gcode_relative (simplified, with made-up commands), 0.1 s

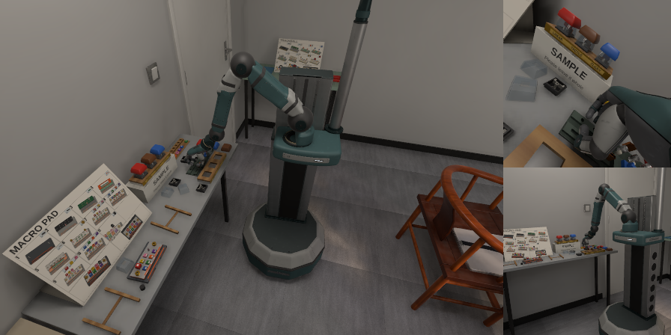R 130 -508 798, 12 -6 -99, -6 -100 5, 7, tips 18 31 107, 18 63 108, 7 43 74. Base. Camera 1097 -23 1691, -74 -14 -65, -19 98 1

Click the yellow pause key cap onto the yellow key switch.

G91 G1 X-4.6 Y-9.1 Z-0.1 A0.0 B0.0 C-0.5 S7.5
